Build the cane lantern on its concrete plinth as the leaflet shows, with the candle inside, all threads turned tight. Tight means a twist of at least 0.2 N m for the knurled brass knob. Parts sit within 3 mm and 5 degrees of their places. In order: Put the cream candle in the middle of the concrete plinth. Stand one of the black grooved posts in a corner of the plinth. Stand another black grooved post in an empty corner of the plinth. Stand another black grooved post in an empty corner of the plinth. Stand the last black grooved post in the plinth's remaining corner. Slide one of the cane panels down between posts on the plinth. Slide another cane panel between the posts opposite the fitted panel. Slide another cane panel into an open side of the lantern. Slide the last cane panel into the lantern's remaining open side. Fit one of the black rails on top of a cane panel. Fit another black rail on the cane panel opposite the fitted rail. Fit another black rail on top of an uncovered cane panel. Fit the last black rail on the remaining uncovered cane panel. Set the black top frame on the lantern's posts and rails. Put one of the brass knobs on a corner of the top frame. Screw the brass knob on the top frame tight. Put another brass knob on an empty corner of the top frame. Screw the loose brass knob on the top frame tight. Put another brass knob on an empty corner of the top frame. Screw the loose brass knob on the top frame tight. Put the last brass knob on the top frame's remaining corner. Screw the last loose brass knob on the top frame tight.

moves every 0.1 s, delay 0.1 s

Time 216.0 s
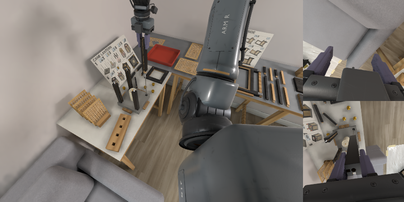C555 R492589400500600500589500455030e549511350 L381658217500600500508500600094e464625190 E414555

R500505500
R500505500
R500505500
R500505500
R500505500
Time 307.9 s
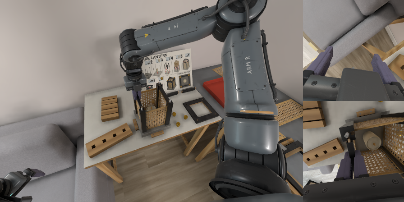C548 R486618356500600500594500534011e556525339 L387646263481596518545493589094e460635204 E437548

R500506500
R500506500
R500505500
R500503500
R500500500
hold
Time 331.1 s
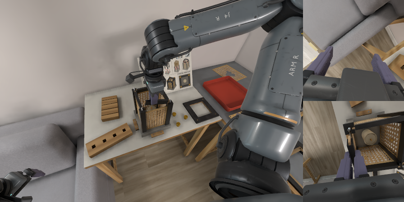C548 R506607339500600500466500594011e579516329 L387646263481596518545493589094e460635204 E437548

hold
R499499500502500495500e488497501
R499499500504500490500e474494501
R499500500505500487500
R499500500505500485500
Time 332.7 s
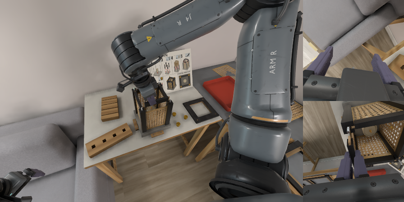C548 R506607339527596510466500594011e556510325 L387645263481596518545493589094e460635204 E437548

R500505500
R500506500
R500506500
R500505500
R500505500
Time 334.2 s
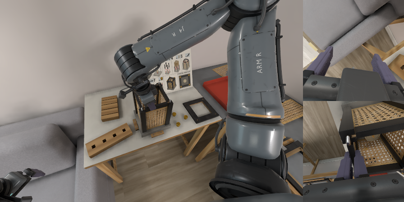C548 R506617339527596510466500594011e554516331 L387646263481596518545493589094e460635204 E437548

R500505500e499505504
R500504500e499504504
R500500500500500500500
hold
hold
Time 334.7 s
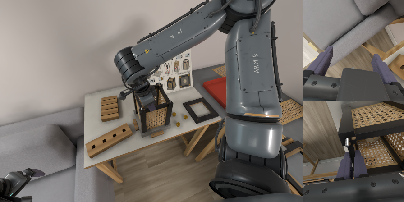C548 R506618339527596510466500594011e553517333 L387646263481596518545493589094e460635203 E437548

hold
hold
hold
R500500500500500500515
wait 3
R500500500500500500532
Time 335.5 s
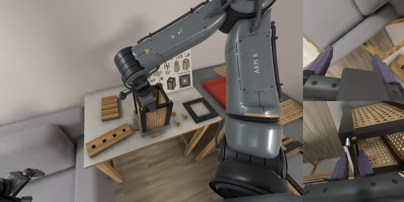C548 R506618339527596510466500594026e553517333 L387646263481596518545493589094e460635204 E437548

R505498501499500501500
R513493503
R525486506500500502500e535497496
R536481509499500503500e549492488
R540480510499500503500e553493485
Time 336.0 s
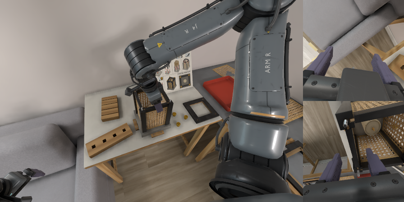C548 R514614341525597509466500594058e562517332 L387645263481596518545493589094e460635204 E437548

R537481509499500503500e546492480
R529486507499500502500e534493480
R520490505499500501500e523496486
R515496504499500501500
R513501504500500501500
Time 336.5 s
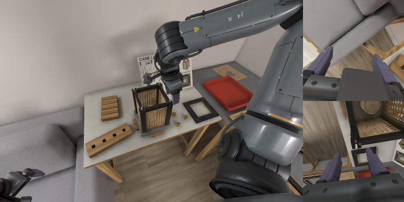C548 R530606345520598507466500594058e584513323 L387645263481596518545493589094e460635204 E437549

R511505503
R509505502500500500500
R511508502500500501500
R516514504500500502500
R524523506499500502500
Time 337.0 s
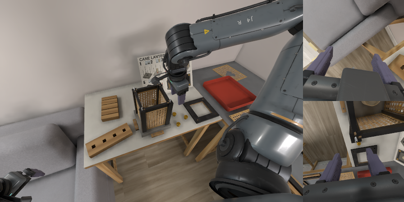C548 R536609347518598507466500594058e591516323 L387645263481596518545493589094e460635204 E437548

R533531508499500503500
R539537510499500503500
R542540510499500503500e529515490
R542540510499500504500e528515488
R542540510499500504500e526515488
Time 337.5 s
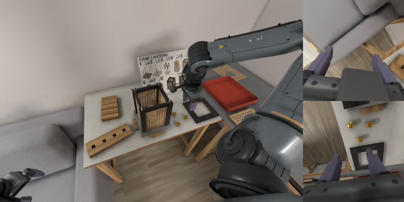C548 R556628352512599504466500594058e607526322 L387645263481596518545493589094e460635204 E437549

R543540511499500504500
R543540511499500504500
R543540511500500503500
R542540510500500503500e506506499
R539536509499500503500e503506502
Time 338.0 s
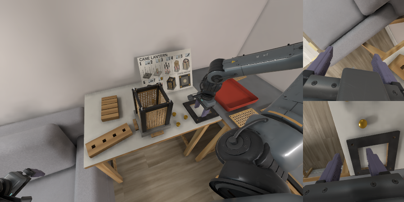C548 R577649357505600502466500594058e617533317 L387645263481596518545493589094e460635204 E437548

R534531508499500503500
R525523507
R517516505500500501500
R510509503500500501500
R504503501
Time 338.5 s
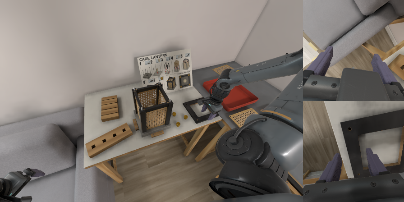C548 R594665361500600500466500594058e618537319 L387645263481596518545493589094e460635204 E437548

hold
hold
R499509500
R500518501
R500521501
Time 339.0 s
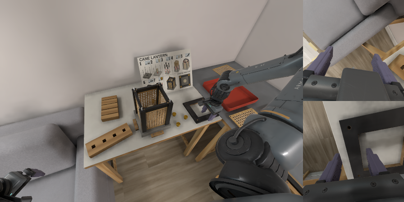C548 R594668362500600500466500594058e618539320 L387645263481596518545493589094e460635204 E437548

R500518500
R500510500
hold
hold
R500500500500500500460
R500500500500500500460
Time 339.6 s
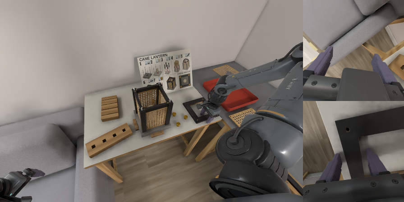C548 R594674362500600500466500594058e617543324 L387645263481596518545493589094e460635204 E437548

R500500500500500500460
R500500500500500500460
R500500500500500500460
hold
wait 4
R500490500
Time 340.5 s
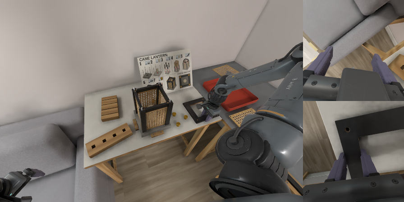C548 R594674362500600500466500594034e617543324 L387645263481596518545493589094e460635204 E437548

R499479500
R496471500e505485483
R490465498
R478459495
R468454492
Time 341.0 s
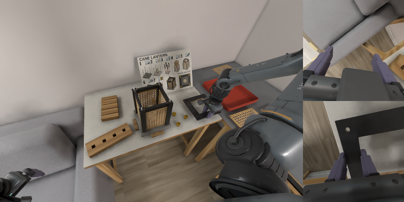C548 R592662361500600500466500594034e619536318 L387645263481596518545493589094e459635204 E437549

R463452491
R462450491
R462450491e505496489
R461451491e513512497
R462451491e506509502
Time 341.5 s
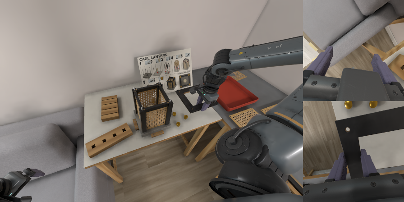C548 R573635356501600500466500594034e618527310 L387645263480596518545493589094e459635204 E437549

R464453491
R468459492
R474468494
R482478496
R487486497e492490499
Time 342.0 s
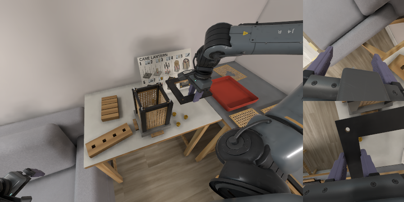C548 R555612351501600500466500594034e616526311 L387645263480596518545493589094e460635204 E437548

R485491497e491491502
R479492496e490495508
R464494492e482497518
R450496488e472496526
R442498486e463495530
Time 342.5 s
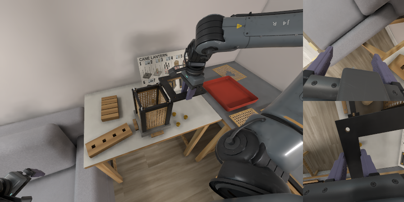C548 R543606349501600500466500594034e609523316 L387646263481596518545493589094e459635204 E437548

R441498486e457493527
R446499487e458493521
R454499489e463495516
R466499492
R477499495
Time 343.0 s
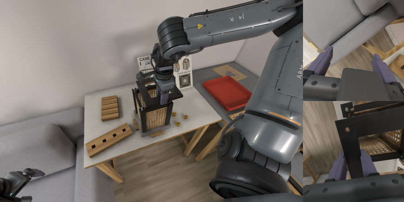C548 R514606341501600500466501594034e586519329 L387645263480596518545493589094e460635204 E437549

R489499498
R497499499
hold
hold
R500500501
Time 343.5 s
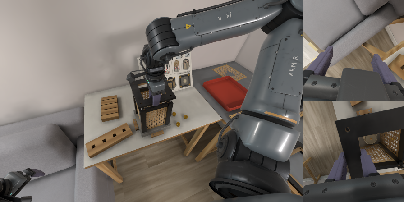C548 R508606339500600500466500594034e581518330 L387645263481596518545493589094e460635204 E437548

R500502501
R500504501501500501500
R501505501
R501505501
R500505501
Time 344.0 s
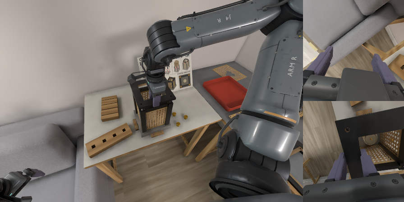C548 R508608340499600500466500594034e581519330 L387645263481596518545493589094e460635204 E437548

R500505500
R500505500
R500505500501500500500
R500505501
R500505501
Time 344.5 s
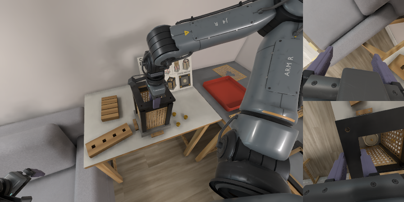C548 R508611340500600501466499594034e580520332 L387645263481596518545493589094e460635204 E437548

R500505500
R500505500
R500505500
R500505500
R500505500
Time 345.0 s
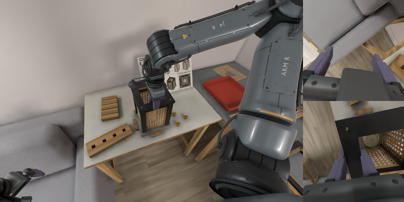C548 R508614340500600501466499594034e580521333 L387645263481596518545493589094e460635204 E437548

R500505501
R500504501
R500500500
hold
hold
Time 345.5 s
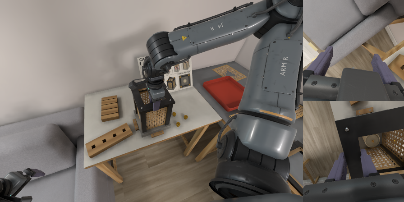C548 R508615340500600501466499594034e580521333 L387646263481596518545493589094e460635204 E437548

hold
hold
hold
R500500500500500500516
hold
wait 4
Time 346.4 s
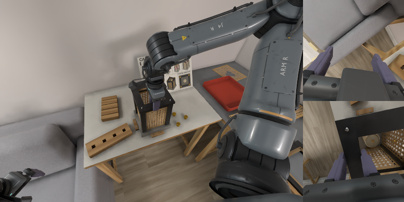C548 R508615340500600500466500594036e580521333 L387645263481596518545493589094e460635204 E437548

hold
hold
R500495500
R500486500
R500479501500500500496
R502477501
